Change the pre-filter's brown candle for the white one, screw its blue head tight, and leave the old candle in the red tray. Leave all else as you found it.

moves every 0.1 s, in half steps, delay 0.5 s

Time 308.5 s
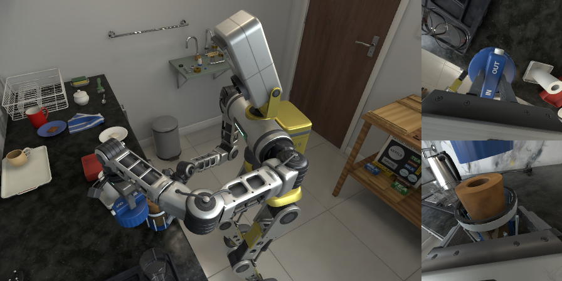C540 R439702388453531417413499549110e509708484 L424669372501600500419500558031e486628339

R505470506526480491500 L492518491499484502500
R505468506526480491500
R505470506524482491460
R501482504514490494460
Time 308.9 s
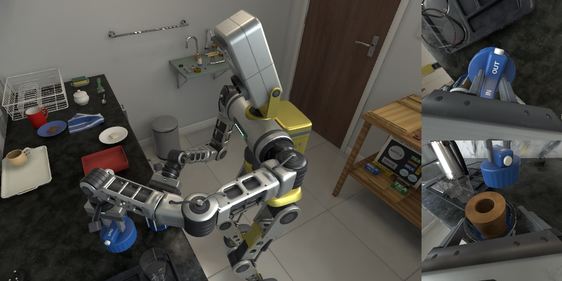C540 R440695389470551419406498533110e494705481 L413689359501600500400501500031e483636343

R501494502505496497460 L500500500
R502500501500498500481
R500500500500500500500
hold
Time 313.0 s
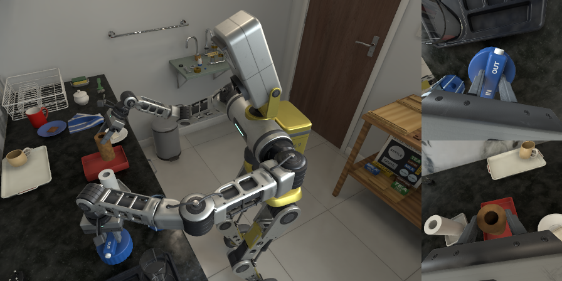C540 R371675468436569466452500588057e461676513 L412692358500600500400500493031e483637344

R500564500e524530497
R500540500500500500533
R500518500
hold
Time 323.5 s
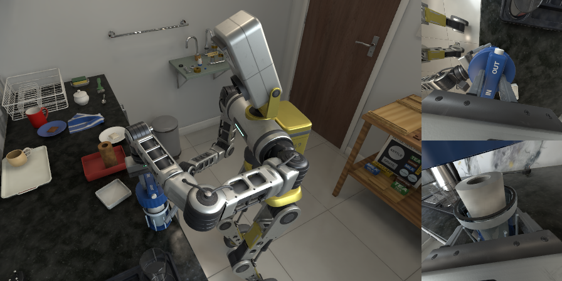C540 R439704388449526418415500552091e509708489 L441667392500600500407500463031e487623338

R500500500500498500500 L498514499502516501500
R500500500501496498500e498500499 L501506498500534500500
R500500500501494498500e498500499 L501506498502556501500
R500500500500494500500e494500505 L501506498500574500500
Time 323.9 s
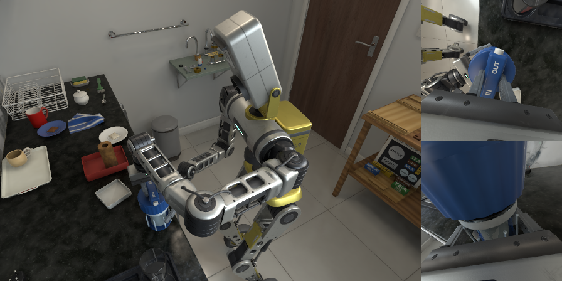C540 R439704388449526418415500552091e509708489 L441678392501600500407500463031e487628337

R502500501498492499500e483498514 L501506498500594500500
R502500501498490499500 L501506498500610500500
R504500499500488500500 L501506498501616498500
R504500501500488500500 L502506499501618498500
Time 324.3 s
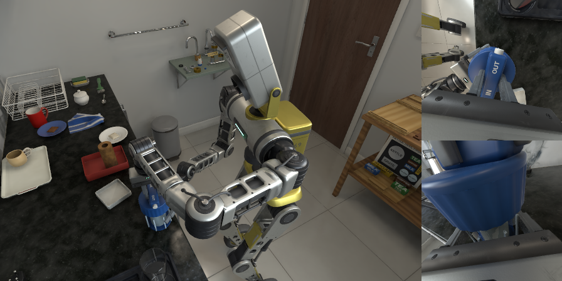C540 R439704388451526417414500550091e509708489 L441679392500600500401500486031e487629337

R504498501500488500500 L502506499501618498500
R504498501500490500500 L501506498501618498500
R504498499500490500500 L501506498501618498500
R504498499500488500500 L501506498501618498500
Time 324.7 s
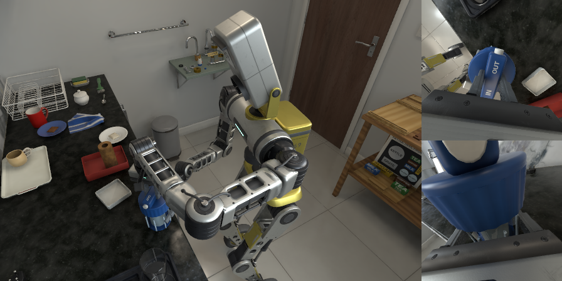C540 R439704388456526414411500546091e504708492 L441679392499600499413500549031e487630337

R504498499500488500500 L501506498499618498500
R504498499500488500500 L502506499499618498500
R504498499500488500500 L503506497498618499500
R502498499500488500500 L501506496498618499500
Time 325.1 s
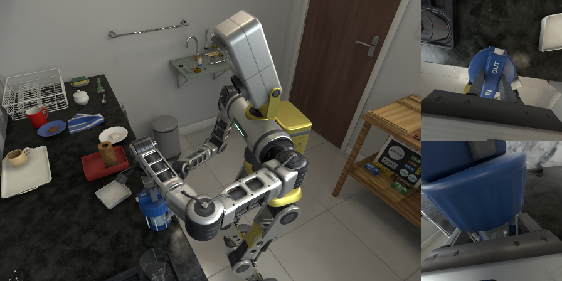C540 R439704388463525411408500539091e499706496 L441679392499600500490500600031e487631337

R502498499500490500500 L501506498498618499500
R502498501500490500500 L501506498498618499500
R502498501500490500500 L501506498498618499500
R500498500502490501500 L500506500498618501500
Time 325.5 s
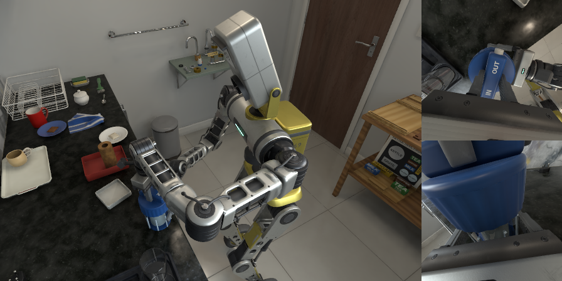C540 R440704388470525408405500531091e492703500 L441679392499600501569500572031e487632337

R500498500502490501500 L501506498498618501500
R500498500500488500500 L500506500498620501500
R500498500500488500500 L498506499498620501500
R499500502500490500500 L498506499499618502500
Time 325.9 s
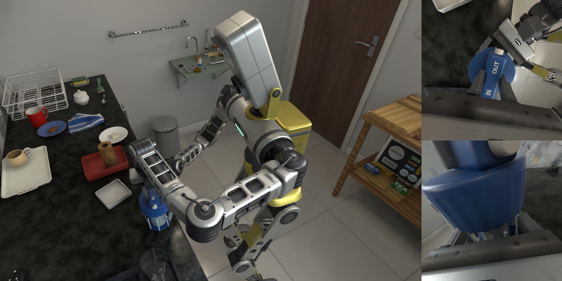C540 R440704388477525406403500524091e487700502 L441679392500600501600500495031e487632337

R499500502500490500500 L500506500500618500500
R499498502500490500500 L500506500499618502500
R499498502500490500500 L500506500499618502500
R499498502500490500500 L500506500500614500500
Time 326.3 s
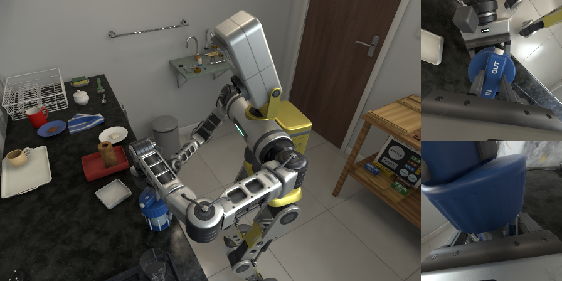C540 R441704388484526405401500517091e481697504 L441679392500600500569500428031e487633337

R499498502500492500500e486490504 L500506500500592500500
R499498502500494500500 L500504500500566500500
L502504499500536500500
hold
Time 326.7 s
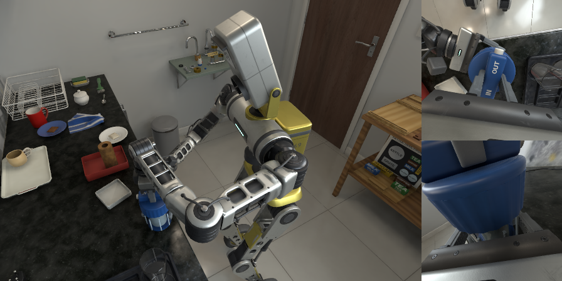C540 R441704387490526404400500510091e478695505 L441680392500600500490500400031e487633337

hold
L500504500500502500500
hold
hold
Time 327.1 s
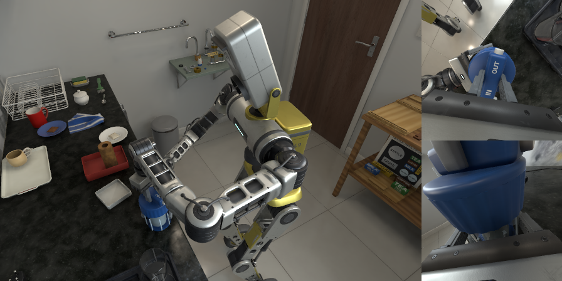C540 R441704387495526403400500505091e476694505 L441680392500600500435500424031e487633337

L502506499500500500533
hold
L500504500
hold
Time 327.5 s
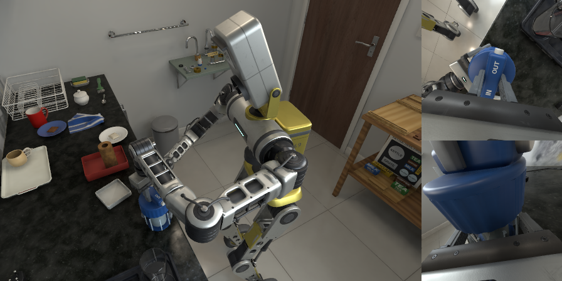C540 R441704387495526403400500505091e476694505 L441680392500600500434500425031e487633337

L500494500502492501500
R500498500500504500500 L500470500500450500500
R500498500500508500500 L500446500500406500500e502464501
R500500500500510500500 L501458502500384500500
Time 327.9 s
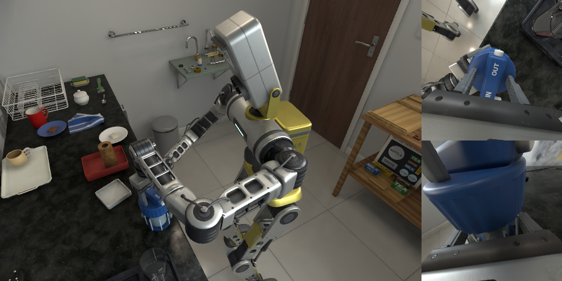C540 R441704388496526403400500505091e476694505 L441681392500600500435500424064e487634337

R499500502500508500500 L502484501500378500500
R500500500500508500500 L500500500500378500500
R498500499500510500500 L500500500500378500500
R500498500500510500500 L500500500500378500500
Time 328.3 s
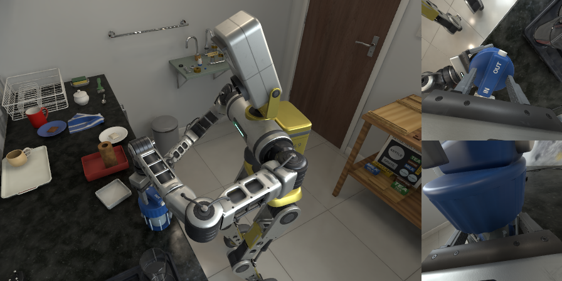C540 R441704388493526404400500507091e476694505 L441675392500600500464500407064e487630337

R500498500500508500500 L500498500500378500500
R500498500500508500500 L500498500500378500500
R498498501500510500500 L500500500500378500500
R500498500500510500500 L500500500500378500500
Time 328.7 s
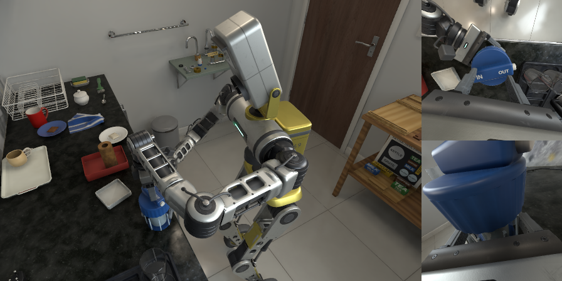C540 R440704388485526405401500515091e479696505 L441673392500600500560500420064e487628337

R500500500500508500500 L500500500500378500500
R500500500500508500500 L500500500500380500500
R498500501500510500500 L500500500500380500500
R498500501500510500500 L500500500500378500500e502488499
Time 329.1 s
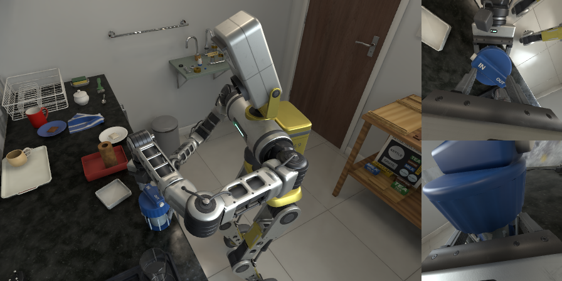C540 R440704388480526406402500521091e483698504 L441672392500600500599500486064e487627337

R498500501500508500500 L500498500500378500500
R500498500500508500500 L500498500500378500500
R500498500500510500500 L502500501500378500500
R500498500500510500500 L502500501500378500500
